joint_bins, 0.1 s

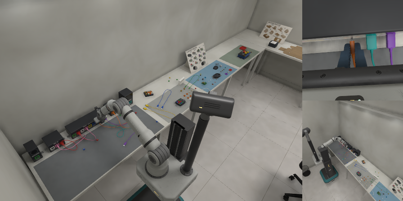R joints 89 62 79 0 15 -1, 79 -728 48, 1 -42 -91, -100 -3 0, 9. Torso joints 585. Base. Camera 617 432 1419, -54 -52 -66, -72 69 6

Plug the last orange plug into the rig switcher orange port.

128 129 126 126 128 130 0 128 128 128 128
